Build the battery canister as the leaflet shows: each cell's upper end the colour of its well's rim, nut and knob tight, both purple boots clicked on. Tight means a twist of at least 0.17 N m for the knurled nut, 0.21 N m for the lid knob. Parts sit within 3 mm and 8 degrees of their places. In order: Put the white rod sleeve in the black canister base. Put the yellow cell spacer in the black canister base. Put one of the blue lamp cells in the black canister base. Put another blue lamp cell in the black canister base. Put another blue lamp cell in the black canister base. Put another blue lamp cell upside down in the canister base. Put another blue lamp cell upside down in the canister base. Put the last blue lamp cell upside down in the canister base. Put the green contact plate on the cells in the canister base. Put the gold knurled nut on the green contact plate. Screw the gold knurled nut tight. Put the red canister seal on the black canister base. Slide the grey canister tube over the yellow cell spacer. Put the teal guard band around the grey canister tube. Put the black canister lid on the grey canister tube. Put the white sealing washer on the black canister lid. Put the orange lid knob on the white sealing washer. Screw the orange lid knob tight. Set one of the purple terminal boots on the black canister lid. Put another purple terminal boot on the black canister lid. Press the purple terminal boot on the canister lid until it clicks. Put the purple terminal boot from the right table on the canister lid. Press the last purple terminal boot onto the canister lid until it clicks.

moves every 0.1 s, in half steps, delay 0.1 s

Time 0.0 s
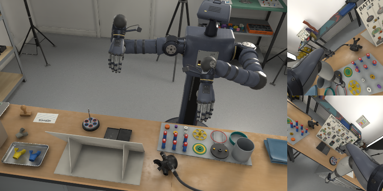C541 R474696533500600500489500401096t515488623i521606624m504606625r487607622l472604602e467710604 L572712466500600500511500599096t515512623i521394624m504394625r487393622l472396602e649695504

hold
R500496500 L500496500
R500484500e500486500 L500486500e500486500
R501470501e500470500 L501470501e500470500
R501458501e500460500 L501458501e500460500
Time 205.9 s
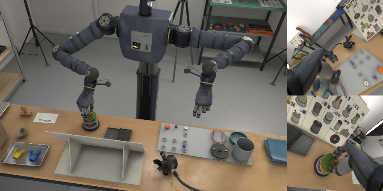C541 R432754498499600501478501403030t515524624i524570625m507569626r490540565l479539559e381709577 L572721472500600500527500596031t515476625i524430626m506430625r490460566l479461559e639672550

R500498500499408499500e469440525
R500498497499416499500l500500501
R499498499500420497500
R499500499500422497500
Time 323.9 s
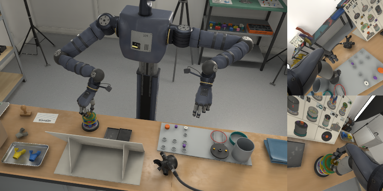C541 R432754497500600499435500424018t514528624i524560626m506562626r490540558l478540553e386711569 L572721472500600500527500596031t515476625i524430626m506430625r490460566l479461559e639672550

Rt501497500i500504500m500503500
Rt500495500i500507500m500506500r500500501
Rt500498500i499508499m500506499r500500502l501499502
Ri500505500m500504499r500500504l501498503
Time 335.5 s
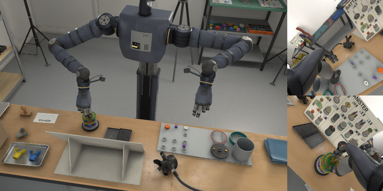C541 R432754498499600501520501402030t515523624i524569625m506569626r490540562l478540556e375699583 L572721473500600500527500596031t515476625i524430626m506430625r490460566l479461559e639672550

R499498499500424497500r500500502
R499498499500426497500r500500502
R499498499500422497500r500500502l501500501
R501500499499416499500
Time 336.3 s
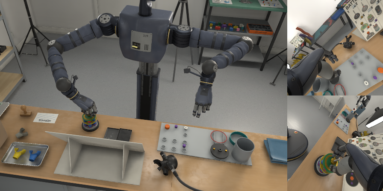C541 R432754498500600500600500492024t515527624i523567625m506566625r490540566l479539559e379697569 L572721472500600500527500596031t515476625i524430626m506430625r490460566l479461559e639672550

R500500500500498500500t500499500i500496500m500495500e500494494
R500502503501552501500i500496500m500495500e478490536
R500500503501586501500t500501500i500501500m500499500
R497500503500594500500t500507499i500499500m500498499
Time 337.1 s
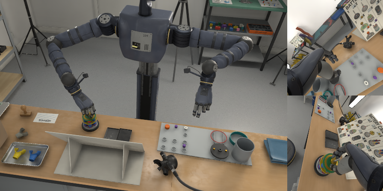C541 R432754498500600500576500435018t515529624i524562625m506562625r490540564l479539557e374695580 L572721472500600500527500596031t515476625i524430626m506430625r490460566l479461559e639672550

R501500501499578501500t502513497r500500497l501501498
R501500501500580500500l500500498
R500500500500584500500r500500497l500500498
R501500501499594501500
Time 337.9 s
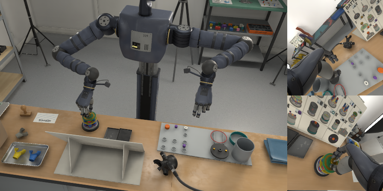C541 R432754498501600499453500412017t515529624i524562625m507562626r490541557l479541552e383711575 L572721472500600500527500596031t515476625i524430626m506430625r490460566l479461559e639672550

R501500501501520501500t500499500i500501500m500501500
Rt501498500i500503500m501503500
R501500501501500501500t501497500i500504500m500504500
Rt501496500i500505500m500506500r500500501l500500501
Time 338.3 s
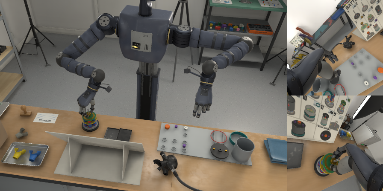C541 R432754498501600500433500426021t514528625i524564625m507564626r491540558l478540553e388715570 L572721472500600500527500596031t515476625i524430626m506430625r490460566l479461559e639672550

Rt500497500i500504500m500505499r500500502l500500502
Rm500503499r500501505
hold
R497500500500484500500m499500500r500500502l500500502
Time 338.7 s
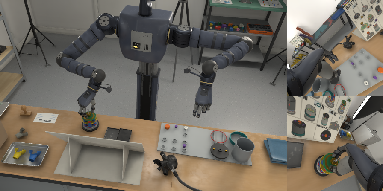C541 R432754498500600500433500426030t515524624i524569625m507570625r491540561l478540555e388715570 L572721472500600500527500596031t515476625i524430626m506430625r490460566l479461559e639672550

R499500499500442500500r500500502e458462537
R500500500500406500500m500499500
R499500501500394500500r500500502l500500502
R500500503500396497500r499500502
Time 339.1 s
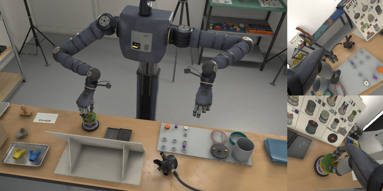C541 R432754497499600501467500405030t515524624i524569625m506570625r491540564l478540557e381708577 L572721472500600500527500596031t515476625i524430626m506430625r490460566l479461559e639672550

R499498501500406497500e469440528
R499498499499416499500l501500501
R499498499499422499500
R500500500500422497500
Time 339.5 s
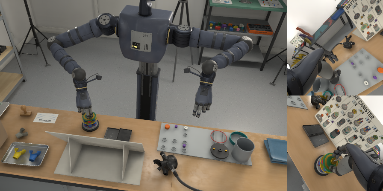C541 R432754498499600501538501408030t515524624i524569625m507569625r490540566l478540558e374697583 L572721472500600500527500596031t515476625i524430626m506430625r490460566l479461559e639672550

R499498499500422497500l500499501
R499498499499420499500
R501498499499414499500
R501500499500406500500
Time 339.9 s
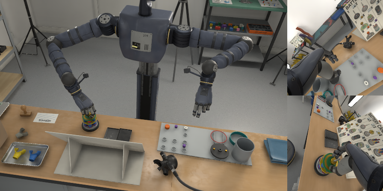C541 R431754498499600500584500446030t515524624i524569625m507569625r490540566l478539559e375695579 L572721473500600500527500596031t515476625i524430626m506430625r490460566l479461559e639672550

R501500499500398500500
R500500500500414500500
R500498500500456500500
hold
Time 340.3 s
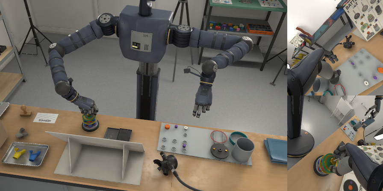C541 R432754497500600499599500512030t515524624i524569625m507569625r490540566l478539560e382698565 L572721472500600500527500596031t515476625i524430626m506430625r490460566l479461559e639672550

R500500503501500501500
Rt500505500i500495500m500495500
hold
Rt500505500i500495500m500495500
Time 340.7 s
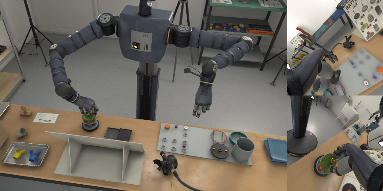C541 R432754498500600500599500517028t515525625i524568625m507568625r490540566l478539560e383698563 L572721473500600500527500596031t515476625i524430626m506430625r490460566l479461559e639672550

R500500500t500505500i500495500m500495500
Rt500500499i500495500m500495500
Rt500502500i500499500m500499500
Rt501514496i499495498m499495497r500500499l501501499
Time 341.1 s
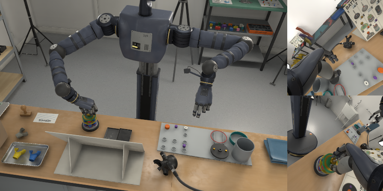C541 R432754498500600500599500517020t515528625i524563626m507563626r490540566l478539560e383698563 L572721472500600500527500596031t515476625i524430626m506430625r490460566l479461559e639672550

Rt503528490i498489495m499489494r500500497l501500497
Ri498488496l501501497
Rt502527490i498487496m500489495r500500497
R501500501500516500500m500488495r500500497l501501498e491492511
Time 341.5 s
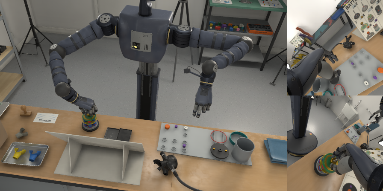C541 R431754498500600500599500517016t516531624i524562625m506562625r490540564l479539557e383698563 L572721472500600500527500596031t515476625i524430626m506430625r490460566l479461559e639672550

R501502501500548500500t502527490i497486495l500500498
R500504500500572500500t503528489r500500497l500500498
R500504500500580500500t504530488i497486495m498486494r500500497l500500498
R500504500499566499500t506533485i497485494m498485493l500501498
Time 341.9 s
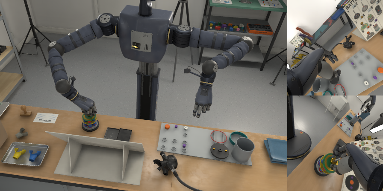C541 R432754498500600500599500485016t514530624i524561625m507562625r490540561l479540555e379697570 L572721472500600500527500596031t515476625i524430626m506430625r490460566l479461559e639672550

R500502500499534499500t507535484i497484493m499484492r500501497l500501498
Rl500501498
Ri497483493
R501502499r500501499l500501499
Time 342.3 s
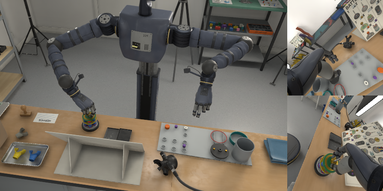C541 R432754498500600500590500456015t514531624i524561625m506562624r490541558l478541552e376696577 L572721473500600500527500596031t515476625i524430626m506430625r490460566l479461559e639672550

hold
hold
R500504500500534500500r500501499
R500504500500570500500
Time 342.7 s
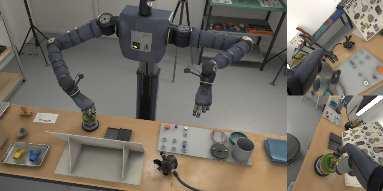C541 R432754498500600500590500456015t514531624i523561625m507561624r490541557l478542551e376696577 L572721473500600500527500596031t515476625i524430626m506430625r490460566l479461559e639672550

R500502500500580500500
R500502500500576500500e501526528
R501502499500548500500
R501502499499518501500
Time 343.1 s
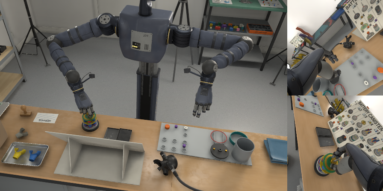C541 R432754498500600500554500416015t514531624i523561625m507561624r490542556l478542551e374697584 L572721473500600500527500596031t515476625i524430626m506430625r490460566l479461559e639672550

R501502499499504501500
hold
hold
R500504500500534500500
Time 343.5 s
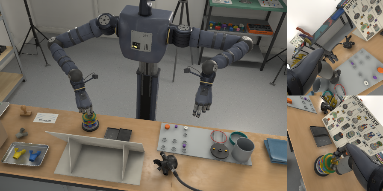C541 R432754498500600500547500412015t514531624i523561625m507561624r490542556l478542551e375699585 L572721473500600500527500596031t515476625i524430626m506430625r490460566l479461559e639672550

R500504500500570500500
R500502500500582500500
R499502499500578500500
R500502497500548500500
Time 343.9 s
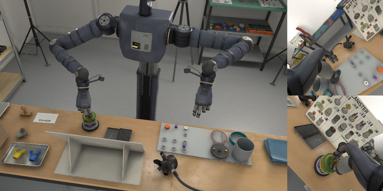C541 R432754498500600500508500400015t514531624i523561625m507562624r490542556l478542551e377703584 L572721473500600500527500596031t515476625i524430626m506430625r490460566l479461559e639672550

R499502499500518500500
R499502499
hold
Rt509535484r500501500
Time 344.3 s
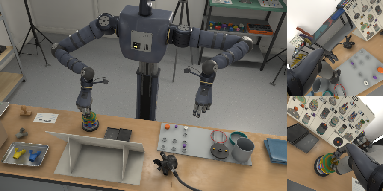C541 R432754498501600500486500401015t513531624i523561625m507562624r490542556l478542551e379707582 L572721473500600500527500596031t515476625i524430626m506430625r490460566l479461559e639672550

hold
Rt506527490i498487496m499487495
Rt501510498i499496499m499496499
Rt499499500i500501500m500501500r500499500
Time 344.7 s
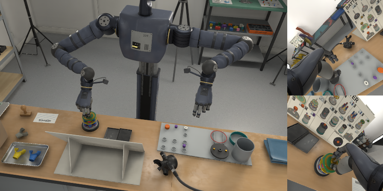C541 R432754498500600500486500401016t514531624i523561625m507562624r490543556l478542551e379707581 L572721473500600500527500596031t515476625i524430626m506430625r490460566l479461559e639672550

Rt499498500i500502500m500502500
Rt500498500i500503500m501503500
Rt500497500i500504500m500504500
Rt501496500i500505500m500505500r500498503l501498502
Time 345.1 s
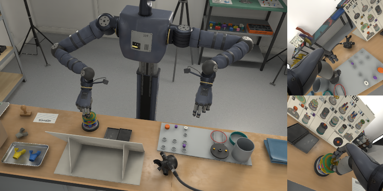C541 R432754498500600500486500401021t513528624i523564625m507564625r490542556l478542551e379707581 L572721472500600500527500596031t515476625i524430626m506430625r490460566l479461559e639672550

Rt502497500i500503500m500503500r500498506l500499503
Rt502499500r500499506l501498505
Rt501501500r500500503l500499503
R500500500500492500500r500500502l500500502
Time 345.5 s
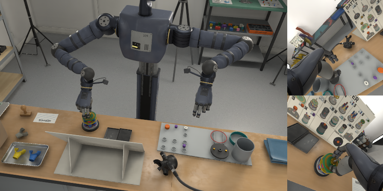C541 R432755498500600500486500401029t515524624i523568625m507568625r490540561l478540554e379707581 L572721472500600500527500596031t515476625i524430626m506430625r490460566l479461559e639672550

R500500500501458501500m499500500r500500502l500500502
R500498500501422501500
R499496501500414500500r500500502e477450513
R499496501499418499500r500500502l500500502
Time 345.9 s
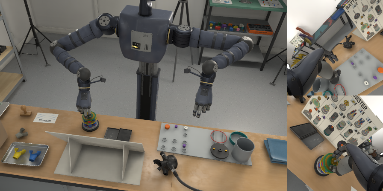C541 R432755498499600501517501401028t515525624i523568625m506568625r490540564l478540557e376703584 L572721472500600500527500596031t515476625i524430626m506430625r490460566l479461559e639672550

R499496499499422499500
R499498499500422497500
R500498500500422497500l501499501
R501498499500416500500
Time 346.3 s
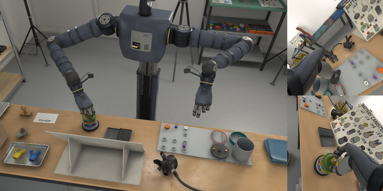C541 R431754498499600500570501429028t515525624i523568625m506568625r490540566l478540559e375697582 L572721472500600500527500596031t515476625i524430626m506430625r490460566l479461559e639672550

R500500500500408500500
R500500500500402500500
R501500499500406500500
R501498499501438499500
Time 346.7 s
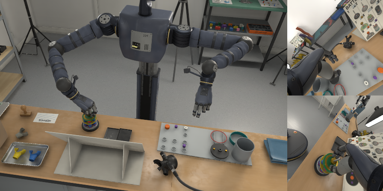C541 R431754498500600500599500490028t515525624i523568625m506568625r490540566l479539560e380699570 L572721472500600500527500596031t515476625i524430626m506430625r490460566l479461559e639672550

hold
hold
R499500501499500501500t500504500i500498500m500498500
Rt500505500i500496500m500496500
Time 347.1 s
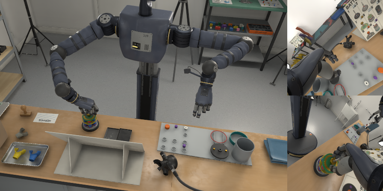C541 R432754498500600500599500517028t515525624i523568625m506568625r490540566l479539560e383700564 L572721472500600500527500596031t515476625i524430626m506430625r490460566l479461559e639672550

Rt500505500
Rt500501500i500496500m500496500
Ri500496500m500496500
Rt500500499i500501500m500496500
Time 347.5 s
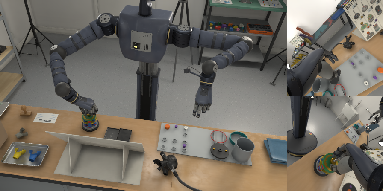C541 R432754498500600500599500517021t515528625i523564625m506564625r490540566l479539560e383700564 L572721472500600500527500596031t515476625i524430626m506430625r490460566l479461559e639672550

R499500501500504500500m500496500
R499502501500532500500t501514496i499494498m500496498r500500499l500501499
R499504501500564500500t502525492i499488496m500491495r500500497l500500497e472494549
R500504503500578500500l501500497
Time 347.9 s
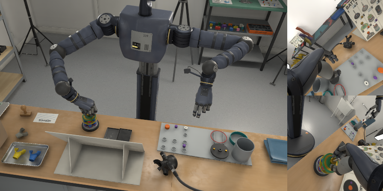C541 R432754497500600500600500500017t514529624i523563625m506561625r490540566l479539559e382700566 L572721472500600500527500596031t515476625i524430626m506430625r490460566l479461559e639672550

R500502503500578500500t505525491i498488496m500490495r500500497l501500497
R501500501499550499500t508528490i497487496m499488495r500500497l501501497
R503502500499518499500t510530487i497485495m499486493
Rt511534485i497484494m499484492r500500497l500500498
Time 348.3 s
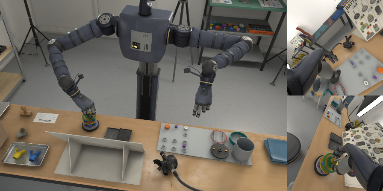C541 R431754498500600500590500457015t511531624i524562625m506562624r491540561l479540555e377698577 L572721473500600500527500596031t515476625i524430626m506430625r490460566l479461559e639672550

Rr500500497l500500498
Rl500500498
Rr499501498l500501498
Rt509528489i497487496m499487495
R500502500500504500500t504511497i499495498m500495498r500500501l500500501
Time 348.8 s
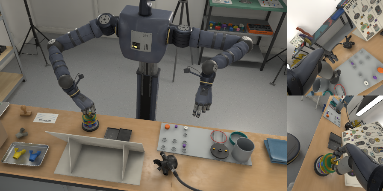C541 R431754498500600499590500456015t511531624i524561625m506561624r491540558l479540552e376698577 L572721473500600500527500596031t515476625i524430626m506430625r490460566l479461559e639672550

Rt500499500i500501500m500501500
R500500500501474501500t500498500i500502500m500502500
R500498500501436501500t500497500i500503500m500503500
R501498499501418499500t501497500i500504500m500504500e529504436
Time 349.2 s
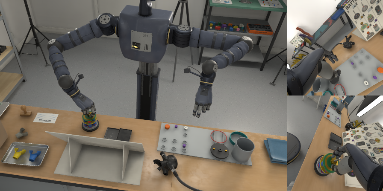C541 R432754498499600500593500463019t511529624i524563625m506563625r491540559l479540553e377699576 L572721473500600500527500596031t515476625i524430626m506430625r490460566l479461559e639672550

R501498499501418499500t500497500
R500498500500446500500t501497500i500501500m500501500r500500501l500500501
R500498500t502498500i500501500m500501500r500500503l500499502
Rt503499500r500500504l501498503
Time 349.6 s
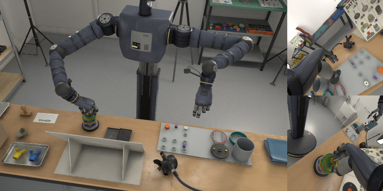C541 R432754498500600500599500516026t511526624i524567625m506567625r491540559l479540554e383700564 L572721472500600500527500596031t515476625i524430626m506430625r490460566l479461559e639672550

R499500501500500500500r500500504
Rr499501503l500500502
Rm500501501r500500502l500500502
Rt501500501r500500502
